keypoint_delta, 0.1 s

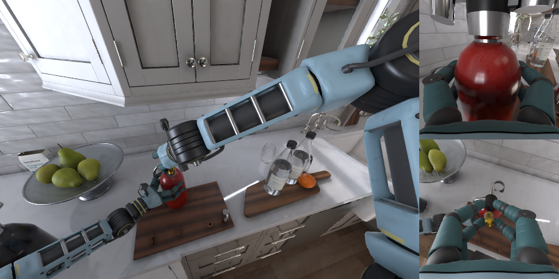R -130 317 331, -42 71 57, 80 0 60, 12, tips 18 -14 131, 19 14 131, -19 15 131, -19 -15 131. L -157 501 379, 64 0 77, 77 0 -64, 88, tips 19 50 132, 19 -55 132, -19 -58 131, -19 53 132. Base. Camera 663, 0 60 80, 100 0 0

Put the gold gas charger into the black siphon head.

R498496503494500496500500502t500500500i500500500m500494498r500505498 L500500500489501510511500491t500469499i501546495m502541499r502460497 B500500500
